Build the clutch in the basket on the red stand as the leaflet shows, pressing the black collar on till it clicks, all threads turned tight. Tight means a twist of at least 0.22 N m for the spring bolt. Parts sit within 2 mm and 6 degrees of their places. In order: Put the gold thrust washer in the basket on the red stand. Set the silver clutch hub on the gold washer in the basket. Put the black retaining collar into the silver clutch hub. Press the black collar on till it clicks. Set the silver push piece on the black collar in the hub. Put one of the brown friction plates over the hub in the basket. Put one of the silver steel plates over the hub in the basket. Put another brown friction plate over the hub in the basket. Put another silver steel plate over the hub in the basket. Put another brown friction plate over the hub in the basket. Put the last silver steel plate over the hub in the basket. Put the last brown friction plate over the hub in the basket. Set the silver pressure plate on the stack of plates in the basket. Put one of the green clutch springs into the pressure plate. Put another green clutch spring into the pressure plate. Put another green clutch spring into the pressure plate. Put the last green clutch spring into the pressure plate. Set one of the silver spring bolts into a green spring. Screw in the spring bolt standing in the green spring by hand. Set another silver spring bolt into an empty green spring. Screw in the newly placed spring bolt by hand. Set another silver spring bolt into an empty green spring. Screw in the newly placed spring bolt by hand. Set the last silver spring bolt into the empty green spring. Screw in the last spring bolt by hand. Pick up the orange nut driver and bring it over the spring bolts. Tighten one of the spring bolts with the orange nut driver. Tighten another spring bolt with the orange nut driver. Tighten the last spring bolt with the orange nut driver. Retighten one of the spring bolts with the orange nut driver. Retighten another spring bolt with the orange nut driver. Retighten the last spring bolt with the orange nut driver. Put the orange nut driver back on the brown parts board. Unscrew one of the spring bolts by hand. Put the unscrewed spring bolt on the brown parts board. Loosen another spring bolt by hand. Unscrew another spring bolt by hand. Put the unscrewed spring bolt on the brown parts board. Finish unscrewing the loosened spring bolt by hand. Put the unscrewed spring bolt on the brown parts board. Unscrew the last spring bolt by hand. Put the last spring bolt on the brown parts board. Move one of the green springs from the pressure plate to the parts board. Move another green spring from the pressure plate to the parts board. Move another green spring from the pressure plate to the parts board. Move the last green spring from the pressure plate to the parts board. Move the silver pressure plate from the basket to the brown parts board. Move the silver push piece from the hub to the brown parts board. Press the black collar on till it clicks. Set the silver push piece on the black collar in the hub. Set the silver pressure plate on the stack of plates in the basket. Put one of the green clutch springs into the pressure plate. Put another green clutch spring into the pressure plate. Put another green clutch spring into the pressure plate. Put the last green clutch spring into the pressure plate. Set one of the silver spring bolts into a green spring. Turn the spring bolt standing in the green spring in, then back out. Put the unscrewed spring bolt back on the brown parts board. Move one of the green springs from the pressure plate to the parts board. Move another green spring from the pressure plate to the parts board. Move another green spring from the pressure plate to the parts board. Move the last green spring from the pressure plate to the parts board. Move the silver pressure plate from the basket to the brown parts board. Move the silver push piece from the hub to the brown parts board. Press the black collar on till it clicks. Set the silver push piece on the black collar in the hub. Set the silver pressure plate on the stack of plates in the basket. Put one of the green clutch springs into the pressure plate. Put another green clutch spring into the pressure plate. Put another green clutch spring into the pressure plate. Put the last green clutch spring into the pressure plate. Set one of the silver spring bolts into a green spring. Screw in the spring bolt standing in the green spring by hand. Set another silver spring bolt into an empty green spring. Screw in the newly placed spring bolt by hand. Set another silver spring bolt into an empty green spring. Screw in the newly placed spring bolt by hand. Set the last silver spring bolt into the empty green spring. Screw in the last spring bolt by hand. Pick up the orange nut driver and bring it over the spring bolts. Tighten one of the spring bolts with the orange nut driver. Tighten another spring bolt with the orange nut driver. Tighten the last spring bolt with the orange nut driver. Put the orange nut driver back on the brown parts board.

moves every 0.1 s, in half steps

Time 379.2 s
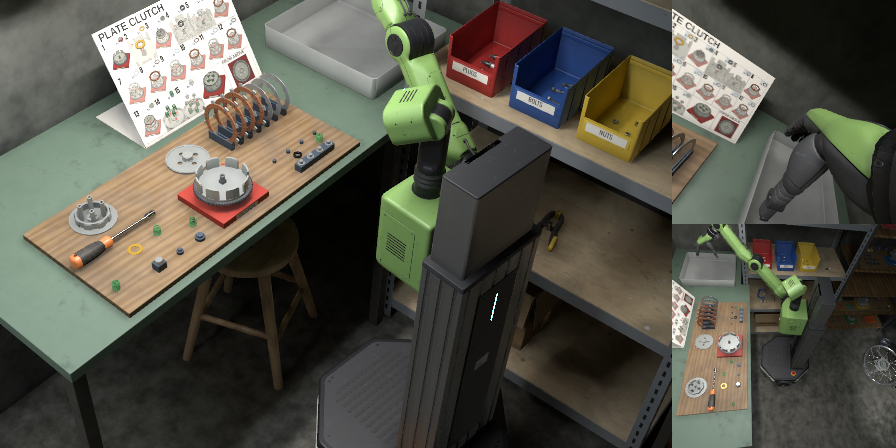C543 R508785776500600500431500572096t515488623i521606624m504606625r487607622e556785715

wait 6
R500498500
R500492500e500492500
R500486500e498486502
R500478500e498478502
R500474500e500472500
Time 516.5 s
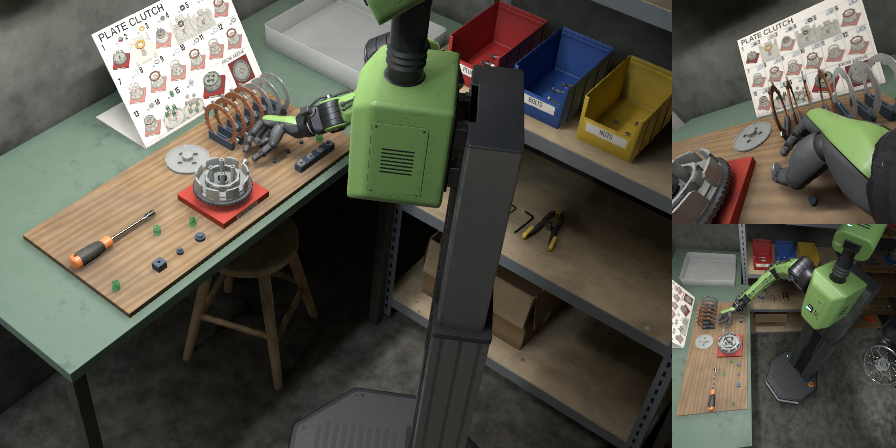C543 R465850692436561453441500581014t515527625i515567626m506544574r490540566e570783679

hold
hold
Rt500499500
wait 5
R496504496500502500500
R492510494500506500500
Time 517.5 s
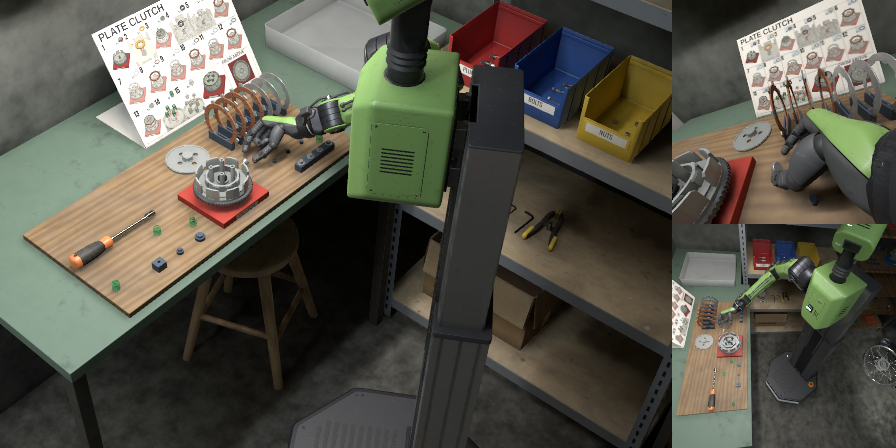C543 R465851691436561454442500581016t515525624i515568626m506544574r490540566e570784679

R488514493500508500500
R487514491502508500500
R489512491502506500500
R492510492500504500500
R494504496
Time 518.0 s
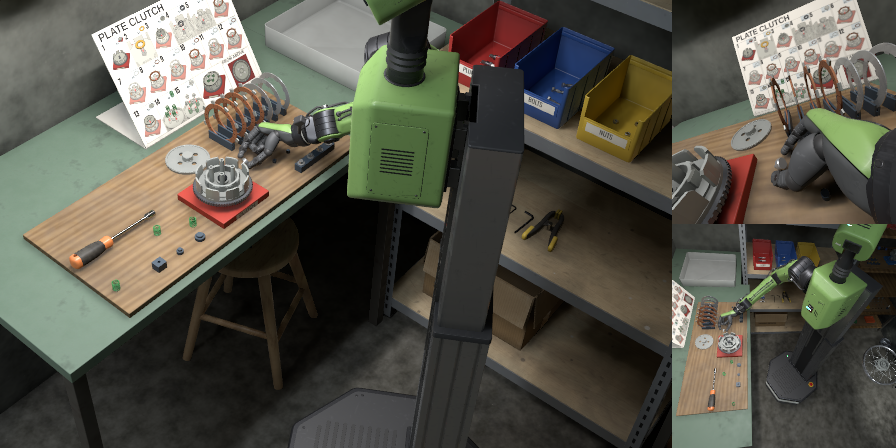C543 R462854689433561458446500584016t515525624i515568626m506544574r490540566e569790674

R498502498
R500500500500500500500
R500500500t500505500i500495500
Rt500506500i500494500
Ri500494500
Rt500505500i501493500
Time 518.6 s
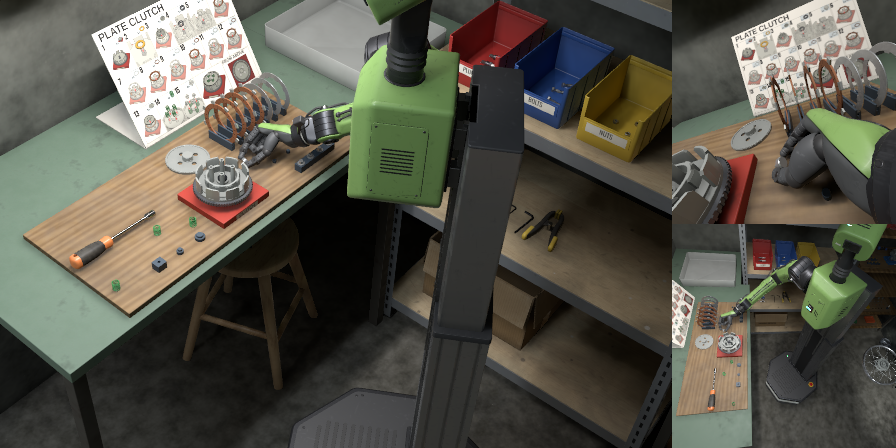C543 R462854689433561458447500585008t515530625i515563626m506543574r490540566e569790674

Rt500504500i501494500
Rt500501499i500497499
Rt500505498i500494498m500500499r500500499
Rt501510497i502491497m500500497r500500497
Ri501492497
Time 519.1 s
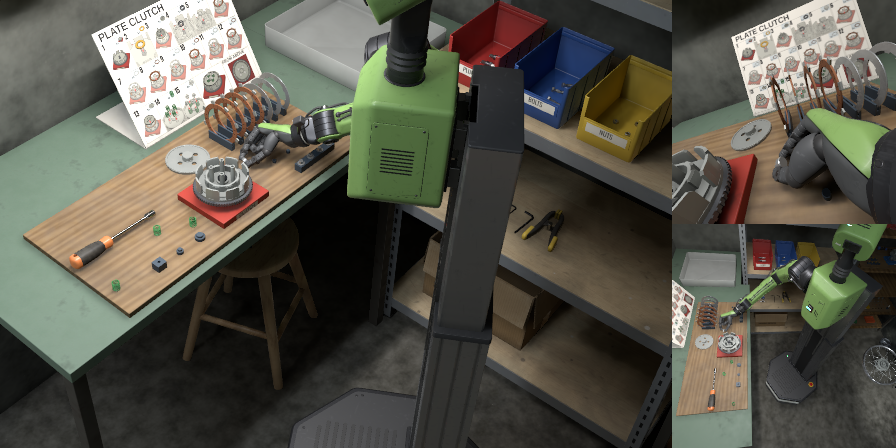C543 R462854689433561458447500585006t515531624i516560626m506544573r490540565e569790674

Ri501492497m500500497r500500497
Rm500500497r500500497
Rm500500497
Rm500500497r500500497
hold
Ri501492498m500500497r500501497
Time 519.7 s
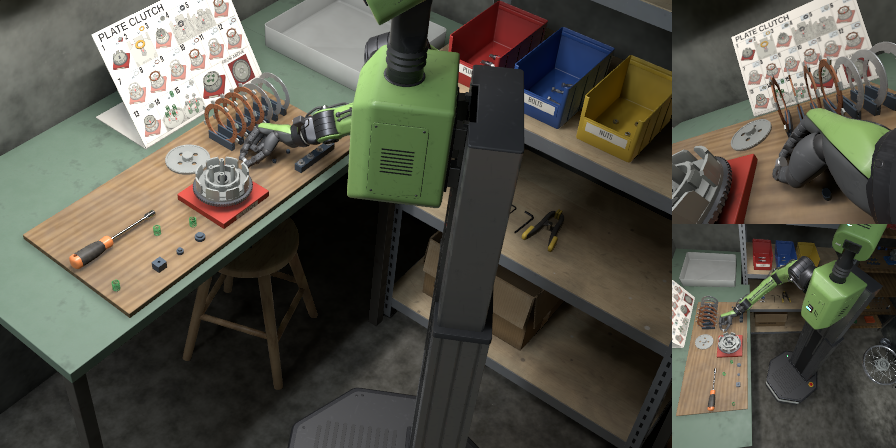C543 R462854689433561458447500585005t515531624i516559625m507544568r490540559e569790674

hold
Rm500500497r500501498
R500498500t501511497i501490497m500500497r500501499
R502488500500496500500t502512497i502489497
R504478500500494500500i502489496m500501498r500501499
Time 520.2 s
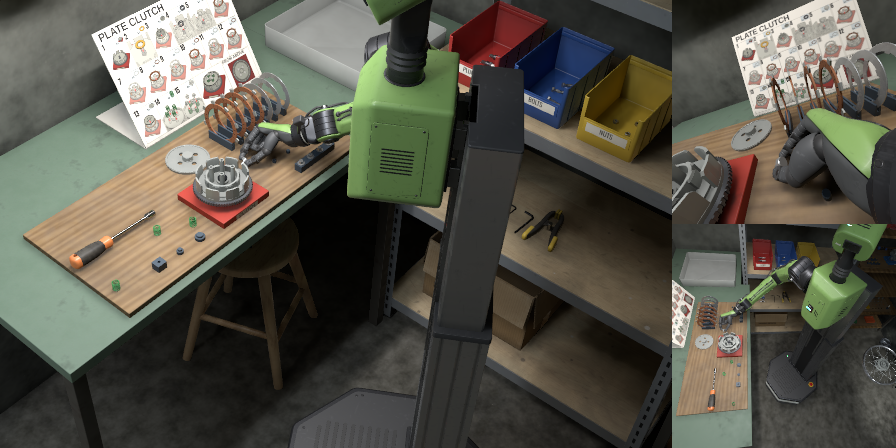C543 R462853689433561457446500584005t515531624i516559626m507544564r490542557e569789675

R504470502500490500500
R504466504502488500500
R504464506504484500500
R503460510508480500500
R501454510510474499500
